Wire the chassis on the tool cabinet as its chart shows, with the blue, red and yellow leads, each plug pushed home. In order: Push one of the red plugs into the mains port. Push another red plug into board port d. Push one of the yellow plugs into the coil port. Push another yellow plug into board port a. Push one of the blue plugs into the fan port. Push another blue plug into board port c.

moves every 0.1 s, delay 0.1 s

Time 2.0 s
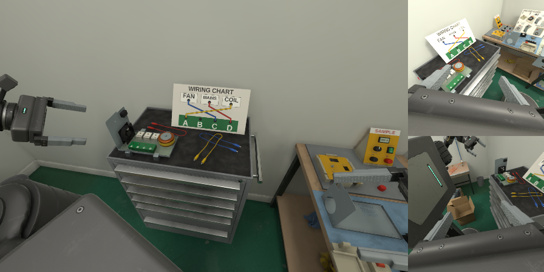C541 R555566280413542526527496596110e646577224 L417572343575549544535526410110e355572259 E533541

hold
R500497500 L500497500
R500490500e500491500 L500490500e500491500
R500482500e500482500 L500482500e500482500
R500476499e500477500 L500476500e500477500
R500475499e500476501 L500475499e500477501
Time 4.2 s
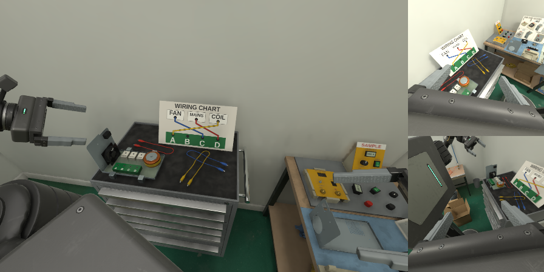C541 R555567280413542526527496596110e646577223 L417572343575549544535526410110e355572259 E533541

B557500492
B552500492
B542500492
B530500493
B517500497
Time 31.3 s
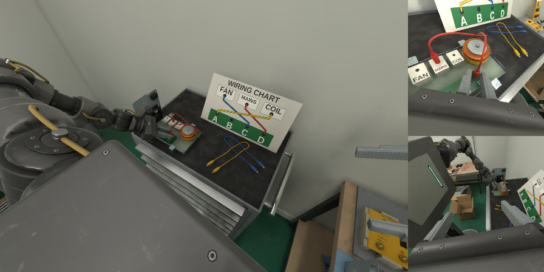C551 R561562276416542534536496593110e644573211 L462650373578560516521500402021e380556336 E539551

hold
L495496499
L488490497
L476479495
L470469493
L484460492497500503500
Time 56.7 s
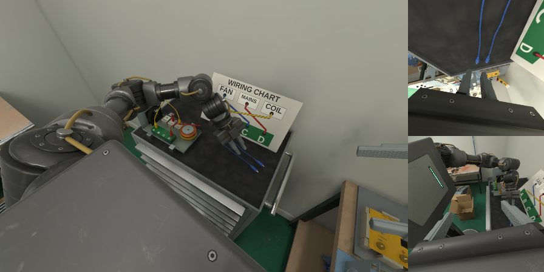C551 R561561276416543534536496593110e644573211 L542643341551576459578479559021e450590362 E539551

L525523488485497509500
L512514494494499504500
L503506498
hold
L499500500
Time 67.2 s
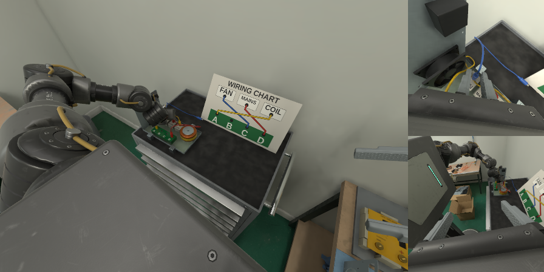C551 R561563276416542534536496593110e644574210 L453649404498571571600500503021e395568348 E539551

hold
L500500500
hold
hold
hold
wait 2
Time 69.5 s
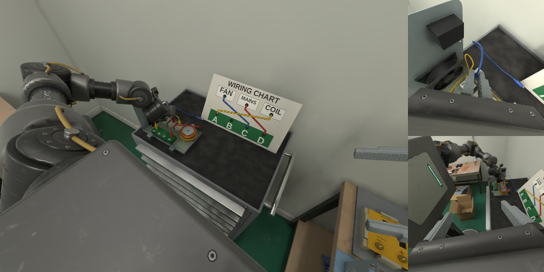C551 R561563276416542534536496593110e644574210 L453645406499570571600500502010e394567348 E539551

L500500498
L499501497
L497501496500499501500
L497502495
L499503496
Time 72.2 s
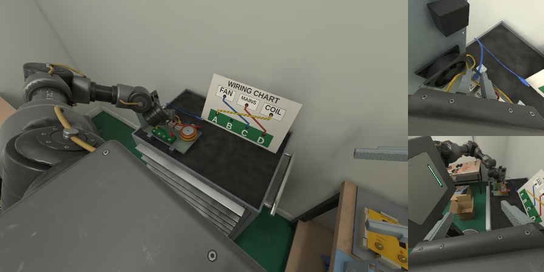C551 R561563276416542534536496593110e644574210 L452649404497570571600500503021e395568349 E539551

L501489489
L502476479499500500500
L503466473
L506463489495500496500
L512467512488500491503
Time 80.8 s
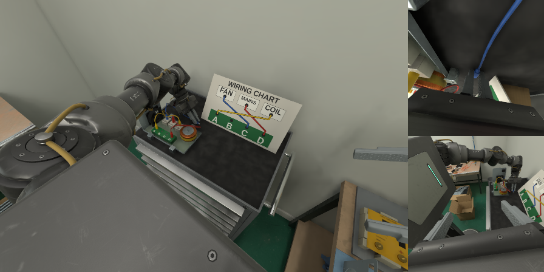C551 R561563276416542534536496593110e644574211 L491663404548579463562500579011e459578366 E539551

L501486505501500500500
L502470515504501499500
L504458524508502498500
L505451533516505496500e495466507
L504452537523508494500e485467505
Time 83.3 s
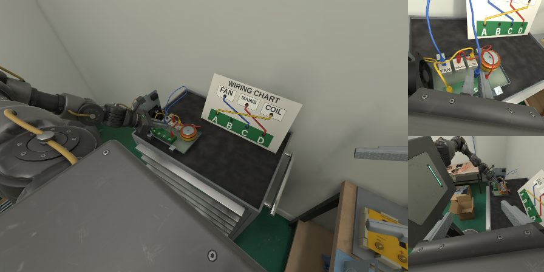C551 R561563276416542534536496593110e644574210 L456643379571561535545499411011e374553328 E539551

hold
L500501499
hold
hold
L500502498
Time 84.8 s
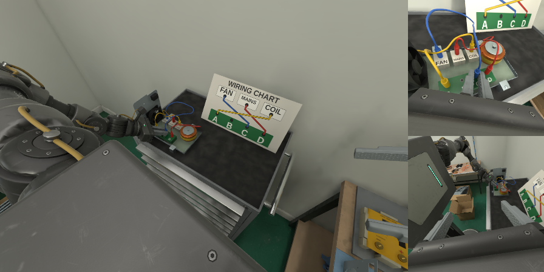C551 R561563276416542535536496593110e644574211 L455651378572559537545501411011e378557334 E539551

hold
hold
L500504500
L500499500
hold
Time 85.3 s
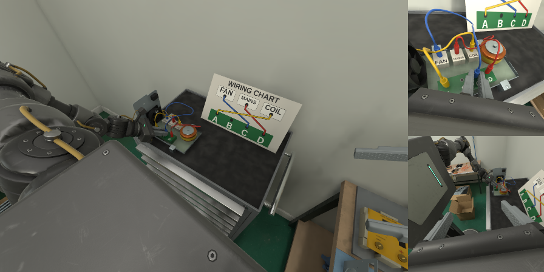C551 R561563276416542534536496593110e644574211 L455651378572559537545501411011e378556334 E539551

hold
L500498499
hold
L500500500
hold
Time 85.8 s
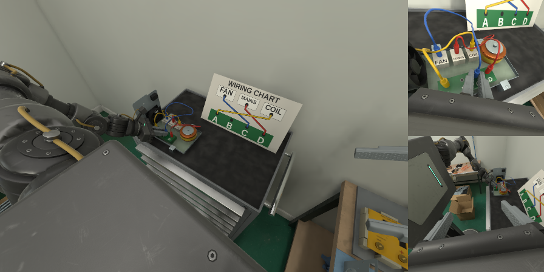C551 R561563276416542534536496593110e644574210 L455651377571561536545501411011e377556333 E539551

hold
hold
L500500500500500500510
hold
hold
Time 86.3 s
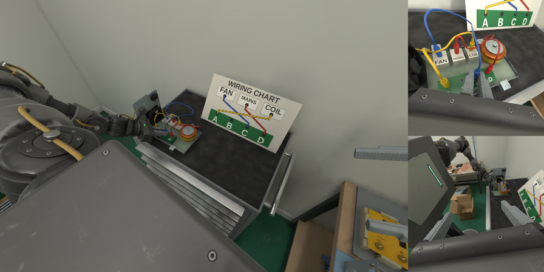C551 R561563276416542534536496593110e644574210 L455651377571560536545500411019e378556333 E539551

hold
hold
hold
L495495497
L488488493
Re500500500 L477476488e481480473
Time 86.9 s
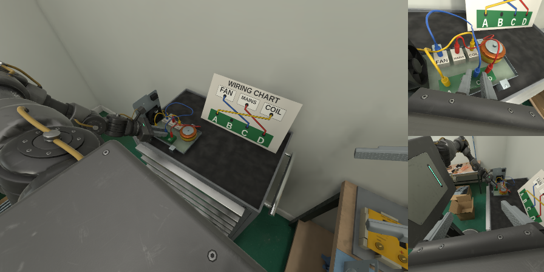C551 R561563276416542534536497593110e644574210 L453649376571560536545500411021e375554330 E539551

L471465485e477473463
L482452491e478472459
L499447499
L506456503
L506470503
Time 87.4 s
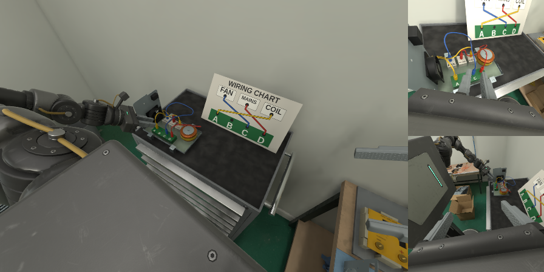C551 R561562276416542534536496593110e644574211 L447626373571560536545501411021e366541313 E539551

L504485503
hold
hold
hold
hold
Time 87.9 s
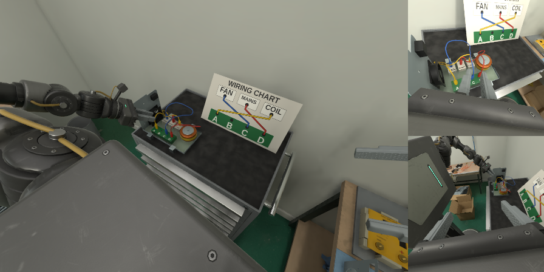C551 R561563276416542534536496593110e645574211 L448622373571560536545500411021e366540311 E539551

hold
hold
hold
hold
hold
hold
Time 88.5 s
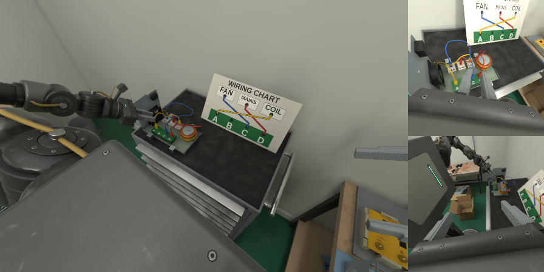C551 R561563276416542534536496593110e644574210 L447622373571560536545500411021e366540311 E539551

hold
hold
hold
hold
hold
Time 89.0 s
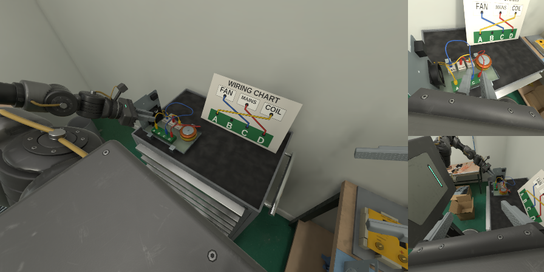C551 R561563276416542534536496593110e644574211 L447622373571560536545500411021e365540311 E539551

hold
hold
hold
hold
hold
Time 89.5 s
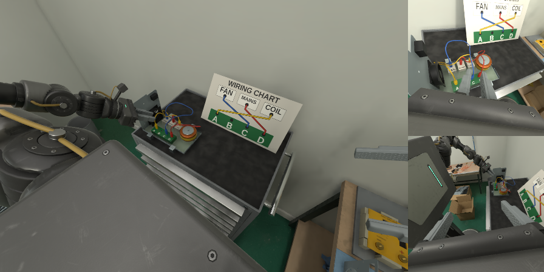C551 R561563276416542534536496593110e644574211 L447622373571560536545500411021e365540311 E539551

done
